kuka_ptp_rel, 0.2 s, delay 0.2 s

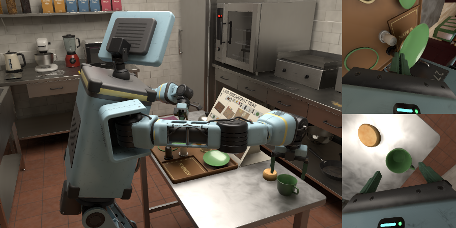R joints 110 40 -102 56 98 -83 -28, 614 -386 99, 0 1 -100, 70 -72 0, 102. L joints 78 44 -62 113 110 -82 31, 363 95 134, -36 -57 -73, -39 -62 68, 3. Torso joints 474. Base. Camera -155 -1157 742, 33 87 -36, 93 -36 -3

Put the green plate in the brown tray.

L: PTP_REL {A1 -0.69, A2 3.17, A3 1.19, A4 -4.07, A5 2.27, A6 -6.38, A7 -9.28}
L: GRIP(0.0)
